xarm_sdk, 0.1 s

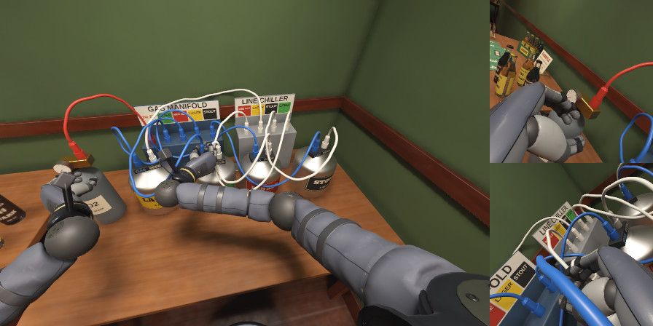R 670 -14 281, 98 0 -18, 1 -100 6, 11, tips 17 33 124, 24 60 125, 5 58 124, -10 43 56, -22 42 51. L 569 305 316, 91 -14 -38, -23 -96 -18, 23, tips 15 -28 124, 24 -66 125, 6 -66 126, -10 -40 66, -21 -39 60. Base. Camera 130 -21 683, 71 -20 -68, -27 -96 0
right.set_servo_cartesian([670.0, -14.0, 280.6, 162.8, -79.1, 17.6])
right.set_gripper_position(96)
right.move_thumb(16.9, 33.3, 124.4)
right.move_index(24.2, 60.2, 124.9)
right.move_middle(5.2, 58.0, 124.5)
right.move_ring(-10.5, 43.0, 55.8)
right.move_little(-21.9, 41.8, 51.2)
left.set_servo_cartesian([569.0, 304.6, 316.1, -154.3, -65.1, -36.9])
left.set_gripper_position(207)
left.move_thumb(14.9, -27.7, 124.5)
left.move_index(23.6, -65.8, 125.3)
left.move_middle(6.3, -66.3, 125.6)
left.move_ring(-9.8, -39.9, 65.9)
left.move_little(-21.1, -39.2, 59.6)
base.move(0.0, 0.0, 0.0)

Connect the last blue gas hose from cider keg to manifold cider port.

right.set_servo_cartesian([672.0, -17.2, 274.9, 163.7, -78.9, 16.7])
right.set_gripper_position(0)
right.move_thumb(17.6, 56.6, 115.2)
right.move_index(22.7, 51.1, 121.7)
right.move_middle(5.1, 50.2, 120.5)
right.move_ring(-10.7, 43.4, 55.6)
right.move_little(-21.5, 41.8, 51.2)
left.set_servo_cartesian([569.3, 303.9, 316.1, -154.2, -65.0, -37.0])
left.set_gripper_position(204)
left.move_thumb(14.9, -27.3, 124.7)
left.move_index(23.2, -66.4, 125.4)
left.move_middle(6.3, -66.2, 125.7)
left.move_ring(-9.9, -39.9, 66.0)
left.move_little(-21.7, -39.3, 59.7)
base.move(-0.1, 0.0, 0.0)
